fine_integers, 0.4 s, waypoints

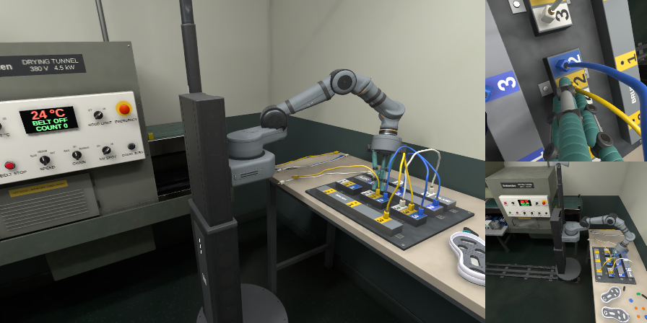R 500 -250 917, -37 -24 -90, -78 -45 44, 16. Base. Camera -355 -874 1385, 39 86 -34, 90 -43 -5
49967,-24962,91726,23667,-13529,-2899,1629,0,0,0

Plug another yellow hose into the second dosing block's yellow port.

49946,-25059,89779,23871,-13603,-2962,0,14,-5,-3
